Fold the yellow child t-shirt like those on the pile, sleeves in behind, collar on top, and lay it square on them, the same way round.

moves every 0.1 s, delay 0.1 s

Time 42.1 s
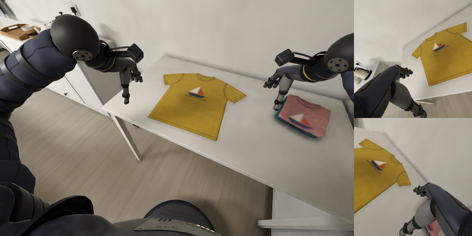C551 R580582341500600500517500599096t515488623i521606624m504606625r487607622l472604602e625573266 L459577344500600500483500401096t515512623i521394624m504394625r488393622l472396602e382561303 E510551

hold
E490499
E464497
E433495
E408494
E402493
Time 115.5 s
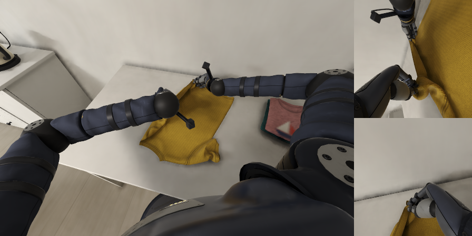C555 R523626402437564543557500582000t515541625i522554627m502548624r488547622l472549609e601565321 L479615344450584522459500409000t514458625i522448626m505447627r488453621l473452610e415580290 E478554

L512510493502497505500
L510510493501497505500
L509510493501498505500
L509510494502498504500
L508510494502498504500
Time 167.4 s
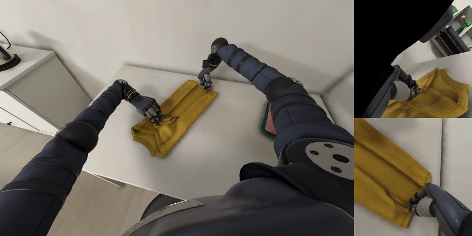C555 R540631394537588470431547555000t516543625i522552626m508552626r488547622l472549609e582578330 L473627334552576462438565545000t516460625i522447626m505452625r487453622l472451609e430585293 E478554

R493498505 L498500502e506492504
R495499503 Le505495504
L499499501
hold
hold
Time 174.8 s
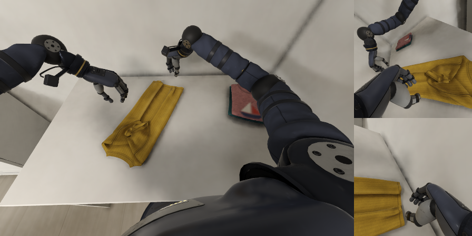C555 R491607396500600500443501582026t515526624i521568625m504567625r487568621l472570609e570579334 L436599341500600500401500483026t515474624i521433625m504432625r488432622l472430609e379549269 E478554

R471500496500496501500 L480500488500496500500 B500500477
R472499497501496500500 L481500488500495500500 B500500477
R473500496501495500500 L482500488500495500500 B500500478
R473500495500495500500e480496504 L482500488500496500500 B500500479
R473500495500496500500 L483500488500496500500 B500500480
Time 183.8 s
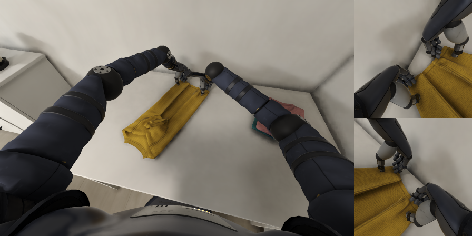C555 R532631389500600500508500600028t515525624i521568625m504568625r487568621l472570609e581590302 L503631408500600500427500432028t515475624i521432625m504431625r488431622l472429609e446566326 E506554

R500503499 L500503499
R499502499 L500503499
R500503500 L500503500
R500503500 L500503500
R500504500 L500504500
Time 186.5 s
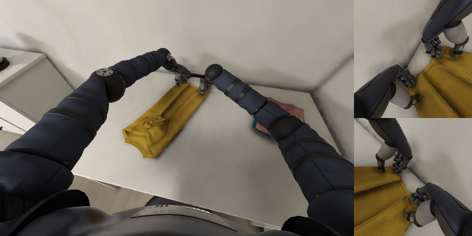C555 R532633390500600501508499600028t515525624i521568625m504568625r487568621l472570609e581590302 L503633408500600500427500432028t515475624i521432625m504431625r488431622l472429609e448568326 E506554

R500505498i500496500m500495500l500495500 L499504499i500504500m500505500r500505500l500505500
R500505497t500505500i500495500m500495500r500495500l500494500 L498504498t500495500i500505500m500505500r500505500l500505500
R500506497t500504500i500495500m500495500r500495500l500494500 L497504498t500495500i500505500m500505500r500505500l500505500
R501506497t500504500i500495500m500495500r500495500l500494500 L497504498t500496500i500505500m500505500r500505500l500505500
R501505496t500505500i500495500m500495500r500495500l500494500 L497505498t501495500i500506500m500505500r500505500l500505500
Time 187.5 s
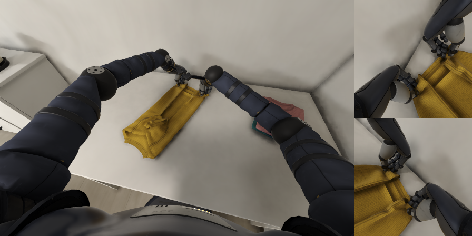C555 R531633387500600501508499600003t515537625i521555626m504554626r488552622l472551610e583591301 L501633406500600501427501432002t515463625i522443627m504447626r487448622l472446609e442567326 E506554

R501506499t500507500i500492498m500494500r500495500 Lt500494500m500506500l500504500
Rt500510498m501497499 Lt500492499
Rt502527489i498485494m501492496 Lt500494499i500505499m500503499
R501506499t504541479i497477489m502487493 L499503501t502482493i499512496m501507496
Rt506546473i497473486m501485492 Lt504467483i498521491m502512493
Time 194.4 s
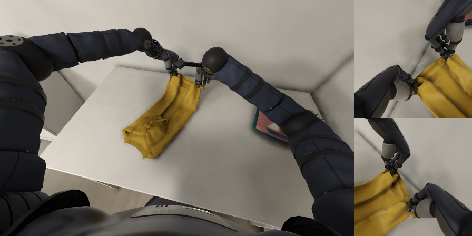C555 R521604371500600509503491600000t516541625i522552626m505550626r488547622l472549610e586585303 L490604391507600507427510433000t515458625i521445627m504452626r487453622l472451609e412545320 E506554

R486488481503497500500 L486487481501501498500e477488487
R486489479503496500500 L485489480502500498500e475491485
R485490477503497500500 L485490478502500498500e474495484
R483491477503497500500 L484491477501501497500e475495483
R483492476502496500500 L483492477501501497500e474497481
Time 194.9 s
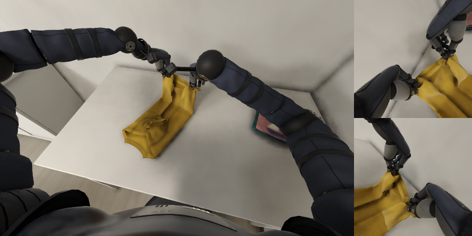C555 R513598360500599515497485599000t516541625i522552626m505550626r488547622l472549610e585584303 L482597380511599510427515434000t515458625i521445627m504452626r487453622l472451609e398540313 E506554

R483493476502496500500 L483493477502501498500e474500480
R483494476503497500500 L483495477502501498500e476501480
R483497476503497500500 L484498476502501498500
R483500476503496500500 L484500476502500498500
R484503476503496501500e493503501 L484502478502500497500
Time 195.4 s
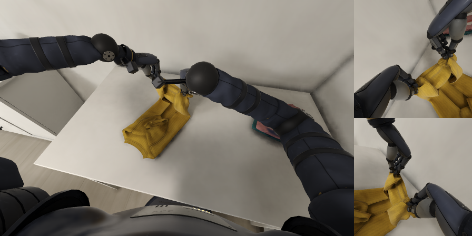C555 R503595347498598520490480597000t516541625i522552626m505550626r488547622l472549610e581585304 L473595367515598514426521436000t515458625i521445627m504452626r487453622l472451609e384540301 E506554

R484505476503497501500 L484505478501501497500
R484507477503497501500 L484508477501501498500
R484509477503496500500 L484509477502501498500
R485511477503496500500 L484511478502500497500
R485512478503497501500 L485512479502500497500
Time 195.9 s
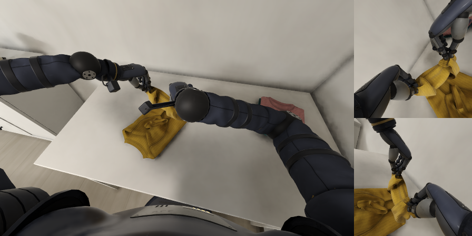C555 R494598334496596526484473595000t516541625i522552626m505550626r488547622l472549610e576589305 L464598355520596518427527437000t516458625i522445627m504452626r487453622l472451609e372545288 E506554

R486512480503497501500 L486512481502501497500
R487512482503497500500 L487513482502501498500
R489513483503497500500e493506499 L489513484502500498500
R490513484503497501500e494506498 L490513485501500498500
R490513485503498501500e494508497 L490514486501501498500
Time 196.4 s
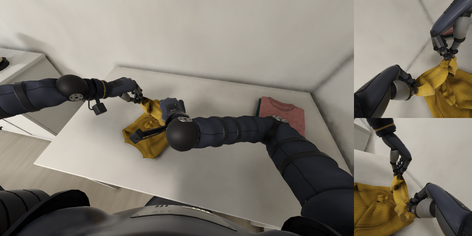C555 R487605324493595532479467592000t516541625i522552626m505550626r488547622l472549610e571593303 L457605345525594522428533439000t516458625i522445627m504452626r487453622l472451609e365551274 E506554

R491515486502498501500 L490515487501501498500
R491516487502498501500 L491516487501500498500
R492516488502498501500 L492517488501500499500
R493516489502498500500 L493516490501500499500
R493517490502498500500 L493516490501501498500
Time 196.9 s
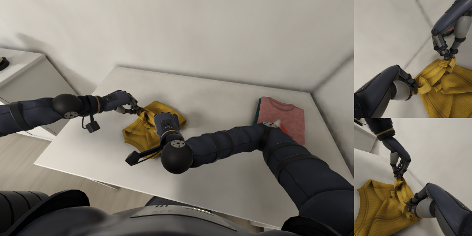C555 R483613317490593535476463590000t516541625i522552626m505550626r488547622l472549610e568599301 L453613338528593524429537440000t516458625i522445627m504452626r487453622l472451609e362555265 E506554

R494517491502498501500 L494517490501501498500
R495516491502498501500e499505497 L494516492502500499500
R496515492 L495515493501500499500
R495514493501498500500t505543474 L496515494501500499500
R496514494501498500500 L496514495501500499500
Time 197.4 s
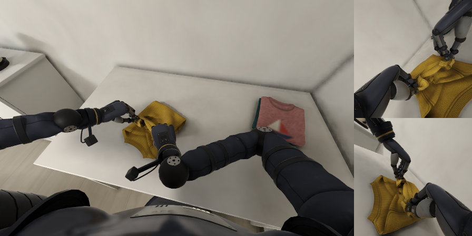C555 R479623312488592538473460588000t516541625i522552626m505550626r488547622l472549610e567603299 L449622333531591526430541442000t516458625i522445627m504452626r487453622l472451609e361557261 E506554

R497512495501499501500 L497512495501500499500
R499507497 L498507497
hold
R500500500
hold
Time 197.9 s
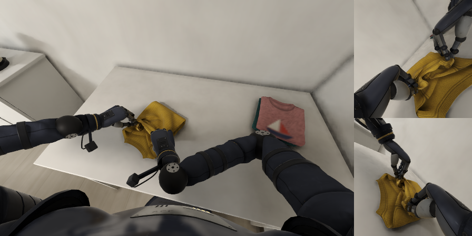C555 R478627310487591539472459587000t516541625i522552626m505550626r488547622l472549610e567605297 L448626332532591527430542442000t516458625i522444627m504452626r487453622l472451609e361557260 E506554

hold
hold
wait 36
R500500502 L501500502 B498500500
R501500504 L501500504 B496500500
R501500505 L501500505 B494500500
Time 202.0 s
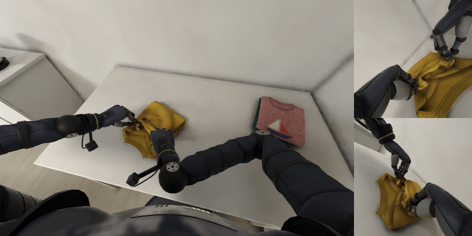C555 R478627311487591539472459587000t516541625i522552626m505550626r488547622l472549610e567605297 L448626332532591527430542442000t516458625i522444627m504452626r487453622l472451609e361558260 E506554

R501500507 L501499507 B493500500
R501500509 L501499509 B491500500
R501500511 L501500511 B489500500
R501499512501500500500 L501500512 B487500500
R501499513 L501499512 B486500500
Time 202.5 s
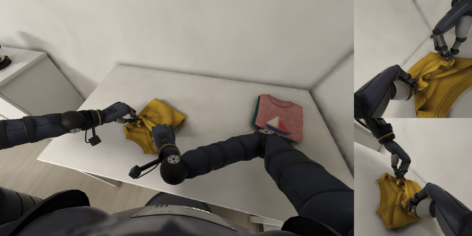C555 R478627316487591539472459587000t516541625i522552626m505550626r488547622l472549610e569604298 L449627337532591527430542442000t516458625i522444627m504452626r487453622l472451609e362558265 E506554

R502500514e505493504 L501499514 B486500499
R502500514 L502499515 B485500499
R502500515 L502500516 B484500500
R502499515 L501500514 B484500500
R501499514 L501499514 B485500500
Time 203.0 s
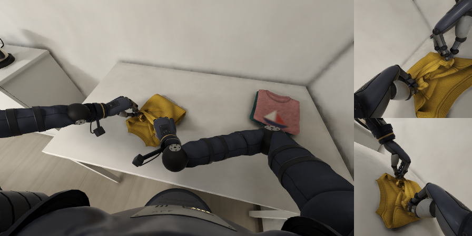C555 R479627324487591540472458587000t516541625i522552626m505550626r488547622l472549610e572601300 L449626346532591527430542442000t516457625i522444627m504452626r487453622l472451609e364555273 E506554

R502500514 L501500515 B486500500
R502500514 L501500514 B486500500
R501500513e503494503 L501500512 B487500500
R501500511 L501499511 B488500500
R501500509 L501500510 B490500500
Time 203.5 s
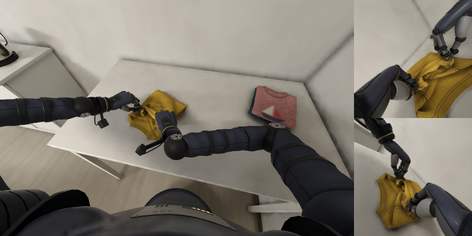C555 R480627332487591540472458587000t516541625i522552626m505550626r488547622l472549610e574598301 L450626353532591527430542442000t516457625i522444627m504452626r487453622l472451609e368552281 E506554

R501500508 L501500508 B492500499
R501500507 L501500506 B493500499
R501500504 L500500505 B495500500
hold
R500500501
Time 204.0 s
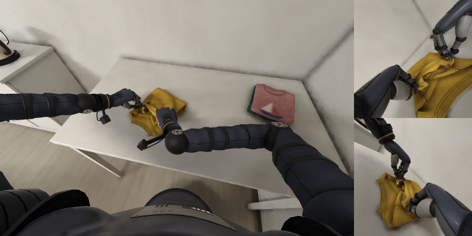C555 R480627335487591540472458587000t516541625i522552626m505550626r488547622l472549610e574597301 L450626357532591527430542442000t516457625i522444627m504452626r487453622l472451609e370550284 E506554

hold
hold
hold
hold
hold
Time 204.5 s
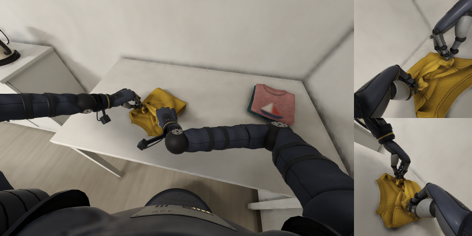C555 R480627335487591540472458587000t516541625i522552626m505550626r488547622l472549610e574597300 L450626357532591527430542442000t516457625i522444627m504452626r487453622l472451609e370550284 E506554

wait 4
R500500499502502500500 L500500499501500498500
R499500498504504501500 L499500497503499497500
R497500496506506501500 L497500495504499496500
R497499495508508501500 L496500495505499494500
R497500496508509501500 L496499495505499493500
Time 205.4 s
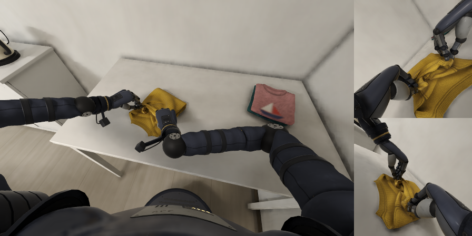C555 R480626334489588545478453586000t516541625i522552626m505550626r488547622l472549610e572600299 L450626355535588530432547443000t516457625i522444627m504452626r487453622l472451609e368554280 E506554

R497501496508509501500 L496500494506499494500
R497500495509509501500 L497499495506498493500
R497500495509509501500 L496500495505498493500
R497500495509508501500 L497500495506499494500
R497500496508508501500e484515489 L497500495505499494500
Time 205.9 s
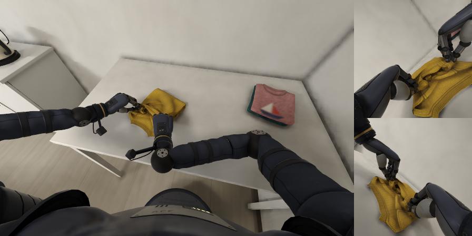C555 R478626332496579561493439579000t516541625i522552626m505550626r488547622l472549610e562606297 L448626353545579541441561447000t516457625i522444627m504452626r487453622l472451609e365560274 E506554

R498500497507507500500e486517486 L497500495504499495500
R498500497505506500500 L497500496504499496500
R499500498503504501500
hold
hold
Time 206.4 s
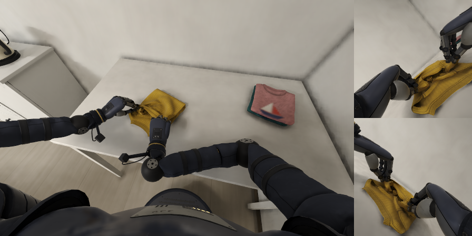C555 R477626331502572569503431572000t516541625i522552626m505550626r488547622l472549610e556612292 L447625351551572547447569451000t516457625i522444627m504452626r487453622l472451609e365561273 E506554

hold
hold
hold
hold
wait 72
Le499504496
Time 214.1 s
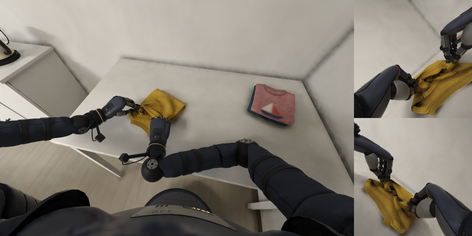C555 R477626331503572569503431572000t516541625i522552626m505550626r488547622l472549610e555612292 L447625351551572547447569451000t516457625i522444627m504452626r487453622l472451609e365561273 E506554

Re500502498 Le499508494
L500500499e499508494
Le499509493
hold
Le500508495
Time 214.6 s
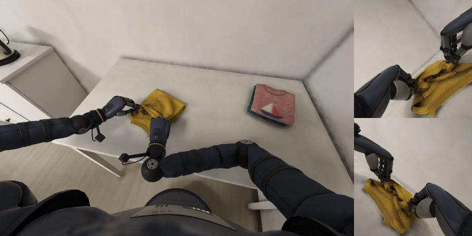C555 R477626331503572569503431572000t516541625i522552626m505550626r488547622l472549610e556612292 L447625351551572547447569451000t516457624i521444627m504452626r487453622l472451609e364565270 E506554

hold
Le500508495
Le500509494
Le500509494
Le500507495
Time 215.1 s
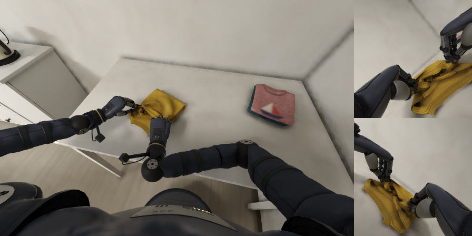C555 R477626331503572569503431572000t516541625i522552626m505550626r488547622l472549610e556612292 L447625351551572547447569451000t516457624i522444627m504452626r487453622l472451609e364569267 E506554

Le500508494
Le500509493
hold
Le501509495
hold
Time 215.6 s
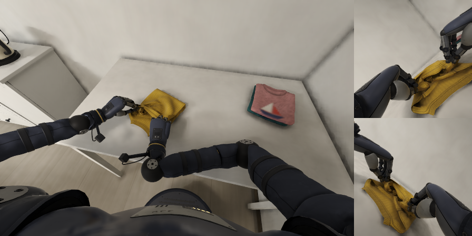C555 R477626331503572569503431572000t516541625i522552626m505550626r488547622l472549610e556612292 L447625351551572547447569451000t516457624i522444627m504452626r487453622l472451609e364572264 E506554

Rt505542475 Lt505460476e502511494
R500499500t503532483i498481491m500494495r499505501l499504500e500502497 Lt503470484i498520491m501506495r499495500l499496501
R500499500t500506495i499500498m499508499r500511500l498514501e501505495 L500500500t501495496i499502497m500489500r499486501l498489501
Rt499485500i500512500m500517501r499520500l499520500e501504496 Lt499516500i499489499m500483500r500484500l500479500
Rt500481500i501513499m500514500r500515500 Lt499521501i499487499m500479501r500483500
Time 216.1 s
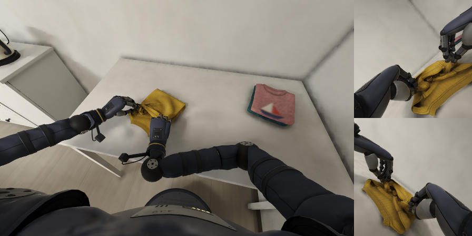C555 R477625331503572569503431572000t515541624i520556626m504556625r487555622l471558610e556613291 L447625351551572547447569451000t516457623i521442626m504446625r487443622l471443610e364576261 E506554

Rt500481501i501516499m500513500r501509500l501507499 Lt499521501i500487500m500486500r501489499
Rt500492500i500508499m500506499r501506500l501505499 Lt500509500i500494500m500494499l501496499
Rt500499500i500503500m500502500 Lt500501500i500499500m500500499
hold
R500499500 L500499500
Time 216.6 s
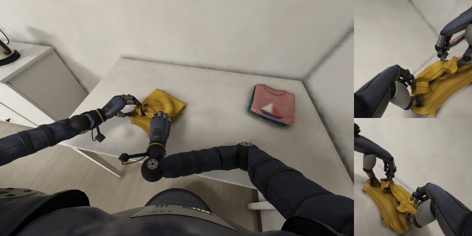C555 R477626331502572569503431572032t515523624i521571625m504570625r488570622l472572609e556613290 L447625351551572547447569451032t515477624i521430626m504430625r488430621l472428609e364576261 E506554

R500498500e500505495 L500498499
R500497500e500507492 L500497499
R500497499e500506493
R499498496e498507493 L498498497
R497499493498500500500e496508491 L496498494499500501500
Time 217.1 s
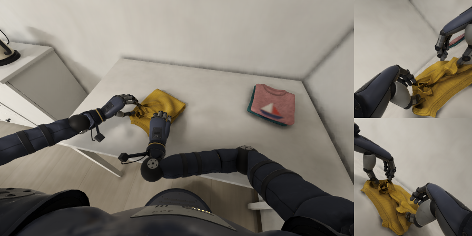C555 R477625331503572569503431572031t515524624i521570625m504570625r488571622l472573609e556616288 L447624351551572547447569451031t515476625i521430626m504430625r488430621l472428609e364576261 E506554

R496498491497500500500e495508491 L495498492498500502500
R497496491497499499500e495507492 L494497493498500502500
R498496493497499500500 L495496494498500502500
R499495495497500500500 L497495496497500502500
R500493496495500500500 L498493498496501504500
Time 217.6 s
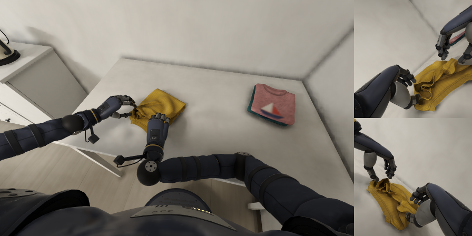C555 R476623327502576565502435576031t515524624i521570625m504570625r488571622l472573609e553619284 L444623347548575545445566449031t515476625i521430626m504430625r488430621l472428609e362570259 E506554

R501491497493500500500 L498491500495500506500
R502492499493500500500 L498491501495500505500
R502493499494500500500 L499492501496500504500
R502493500495500500500 L500492501497500504500
R502492500496500501500 L500493501497500503500
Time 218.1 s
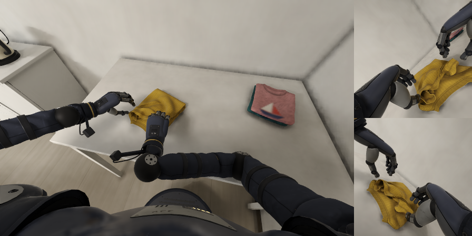C555 R476619325502583556502444583031t515524624i521570625m504570625r488571622l472573609e551619284 L443619347541583538439556444031t515476625i521430626m504430625r488430621l472428609e361562260 E506554

R502493500496500501500 L500493502497500503500
R502494500496500500500 L500493501497500503500
R502494500497500500500 L500493502497500502500
R502494500497500500500e499494506 L500494502497500502500
R502494501496500500500e499492508 L500494502497500503500
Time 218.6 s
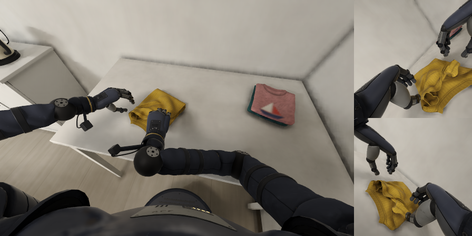C555 R477615325502587550502450587031t515524624i521570625m504570625r488571622l472573609e550618285 L443615348537587534437550441031t515476625i521430626m504430625r488430621l472428609e361558262 E506554

R505492502494500500500e501490511 L501492504497501504500
R507490503492499500500e505487515 L501490506495502506500
R510488506491498500500e507488513 L501489510494502507500
R512488508491497500500e508492508 L502489514494502507500
R514489509492497500500e510492509 L503489516494502507500
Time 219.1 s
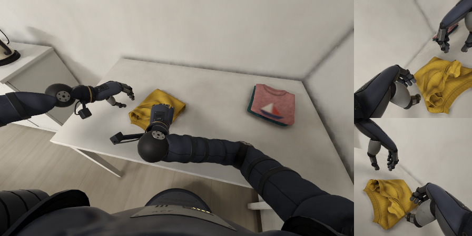C555 R481611327501593538500462593031t515524624i521570625m504570625r488571622l472573609e552613291 L443611351529592525430538439031t515476625i521430626m504430625r488430621l472428609e362554266 E506554

R515490511492498500500e511491510 L504489516495502507500
R516490512492498500500e511492507 L504491517495502506500
R516490512492498500500 L504491518495502506500
R516492512493498500500 L505492518496502506500
R515493512494498500500 L505493518496502505500
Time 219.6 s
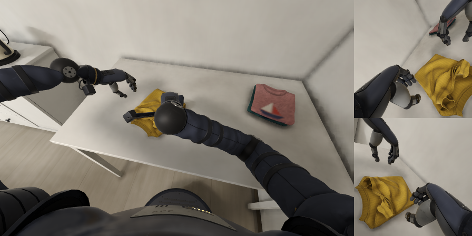C555 R489605332500597523496477597031t515524624i521570625m504570625r488571622l472573609e558609295 L444605361518597514424523439031t515476625i521430626m504430625r488430621l472428609e367548279 E506554

R511495508496499500500 L503495512497501503500
R505498503498500500500
R500499500 L500499500
hold
R500500500t500501500i500499500m500499500r500498500l500498500
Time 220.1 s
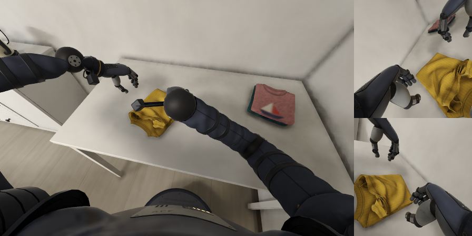C555 R493604335499598517495483598031t515524624i521570625m504570625r488571622l472573609e560607296 L445604365514598511423518439031t515476625i521430626m504430625r488430621l472428609e371546285 E506554

R504500502t500505499
R510500504499499500500t500501500e512494503
R515499506498499500500i500499500e521489506
R518498507498499500500e525487506
R521498508497498500500e527485504
